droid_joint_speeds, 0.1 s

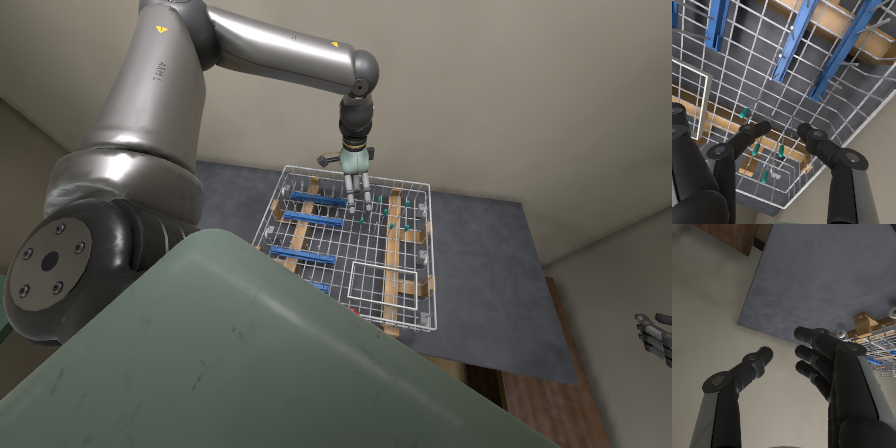R joints 111 98 -113 107 -55 19 -44, 494 -450 268, 46 45 -76, -81 57 -16, 25, tips 0 -22 145, 23 20 147, 0 21 146, -23 20 147. L joints 107 42 -117 101 -71 15 11, 517 238 216, -7 -6 -100, 73 68 -10, 30, tips 0 25 145, 23 -102 129, 0 -23 147, -23 -102 129. Torso joints 851. Base. Camera 112 37 733, 45 28 -85, 54 -84 0

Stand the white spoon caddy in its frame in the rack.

[0.02, 0.00, 0.04, 0.01, -0.05, 0.00, 0.02, 0.80, 0.000, 0.000, 0.000, 0.000, 0.000, 0.000, 0.000, 0.000, 0.000, 0.000, 0.000, 0.000, 0.09, 0.17, -0.04, 0.14, -0.03, -0.02, 0.10, 0.76, 0.000, 0.000, 0.000, 0.000, 0.000, 0.000, 0.000, 0.000, 0.000, 0.000, 0.000, 0.000, -0.017, 0.000, 0.000, 0.00]
